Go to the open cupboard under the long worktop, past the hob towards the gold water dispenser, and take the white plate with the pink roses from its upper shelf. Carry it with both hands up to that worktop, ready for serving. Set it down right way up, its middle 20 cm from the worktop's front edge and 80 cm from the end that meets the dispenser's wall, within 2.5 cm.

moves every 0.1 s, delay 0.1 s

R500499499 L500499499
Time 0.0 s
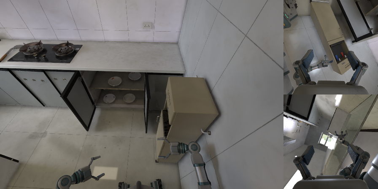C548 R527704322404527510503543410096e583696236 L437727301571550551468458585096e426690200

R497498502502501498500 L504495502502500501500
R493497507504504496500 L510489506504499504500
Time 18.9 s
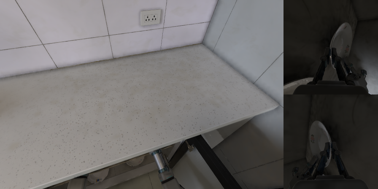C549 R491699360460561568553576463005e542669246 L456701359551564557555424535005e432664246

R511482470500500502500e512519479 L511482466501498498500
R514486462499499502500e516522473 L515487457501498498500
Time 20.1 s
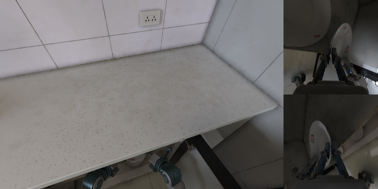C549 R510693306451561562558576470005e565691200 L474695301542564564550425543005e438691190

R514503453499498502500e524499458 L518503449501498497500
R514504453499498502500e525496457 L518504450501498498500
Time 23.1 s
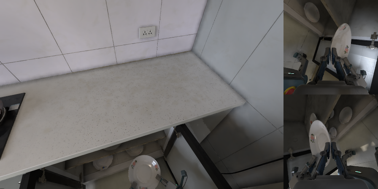C548 R525707284444561556561576479005e591684182 L490708274533563570544424547005e457680157

R498478499e500482500 L500478500e499485501
R497477499e500482500 L500477500e499485502
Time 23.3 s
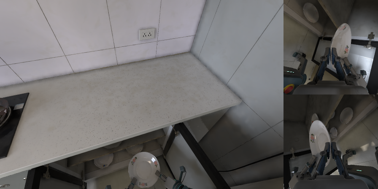C548 R525708289444561556561576479005e591686187 L490709279533563570544424547005e457681162

R498478499e501481500 L501478500e499485501
R498479499e501481500 L501480500e499484501
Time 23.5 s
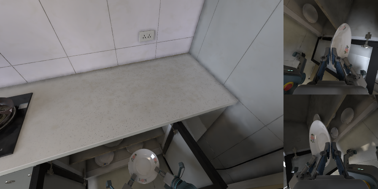C548 R525709294444561556561576479005e591687192 L489709284533563570545424547005e457683167

R498478499e500481500 L501478500e499483501
R498476498e500481500 L501476500e500483501
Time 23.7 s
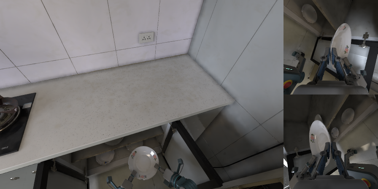C548 R524710298444561556561576479005e591688197 L489710288533563570544424547005e457684172

R498477498e501481500 L501477500e500483501
R498478499e500481500 L500479500e499483501
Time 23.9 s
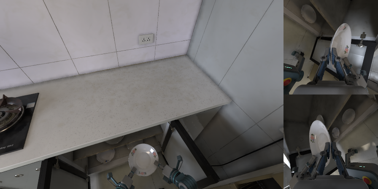C548 R524710302444561556561576478005e590689201 L489710292534563570545424547005e457685176

R497479499e500481500 L500479500e499483501
R498479499e501481500 L500479500e498483501
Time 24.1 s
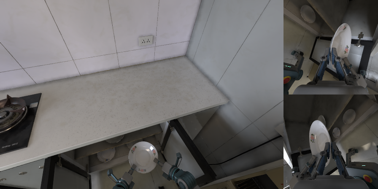C548 R524710306444561556561576479005e590690205 L488711296534563570545424547005e457686180

R498478498e501481500 L501478499e499483500
R498478498e501481500 L501478499e500483500
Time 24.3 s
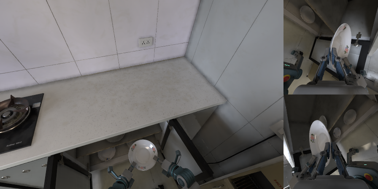C548 R524710309444561556561576479005e590690208 L488711299534563570545424547005e458687183

R498479498e500481500 L501479500e500483500
R498480499e500481500 L501480500e499483501
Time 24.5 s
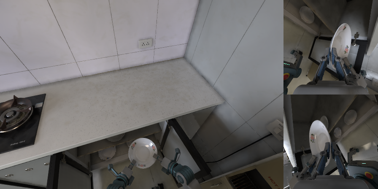C548 R524710312444561556561576479005e590690211 L488711302534563570544424547005e458687186

R498479499e500481500 L500479500e499483501
R498479498e500481500 L500479500500500498500e499482501
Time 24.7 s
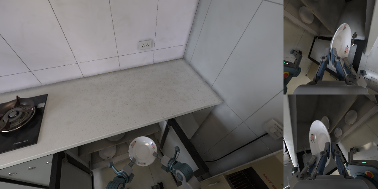C548 R523711314444561556561576479005e590691214 L488711305534563570544424547005e458688188

R498479498e500480500 L500479500e499482501
R498479499499500502500e501480500 L500479500e500481500
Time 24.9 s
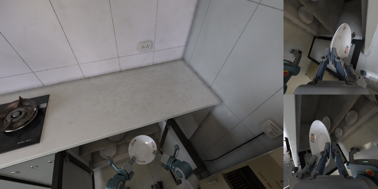C548 R523711317444561556561576478005e590691216 L488712307534563570545424547005e458688191

R498479499e501480500 L500479499e500480499
R498478499e501479500 L500478499e499480499
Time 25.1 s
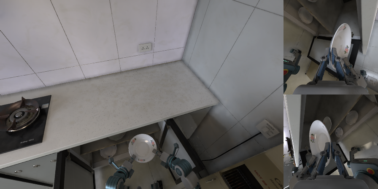C548 R523711319444561555561576478005e589691219 L488712309533564570545424548005e458688193

R498478498e501479499 L500478499e499480500
R498477498e501479499 L500478500e500480500
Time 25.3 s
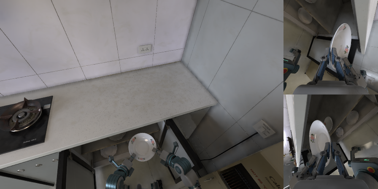C548 R523711321444561555561576478005e589691221 L488712311533564570545424548005e459689195

R498477499e501479500 L500478500e500480500
R498478499e501479500 L500478500e500480500
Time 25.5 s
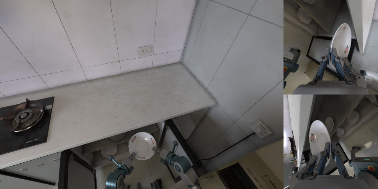C548 R523711323444561555561576478005e589691222 L487712313534564569544424548005e459689197

R498479499e501479499 L501479499e500480499
R498480498e501479499 L501480499e500480499
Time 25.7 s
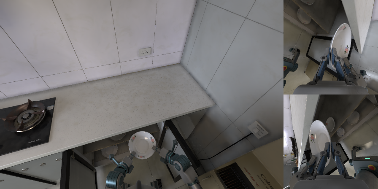C548 R523712324444561555561576478005e589691224 L487713314533564570545424548005e459689198

R498482498e500480498 L500483500e499480499
R498486499e500483498 L500487500e499484500
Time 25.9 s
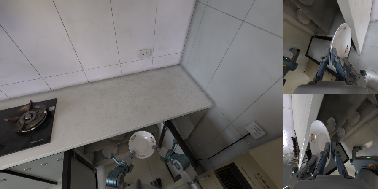C548 R523713325444561555561576478005e589691225 L487713315534563570544424548005e459689199

R498490499e501489500 L500490500e500489500
R498494499e501495500 L500494500500500498500e500495500
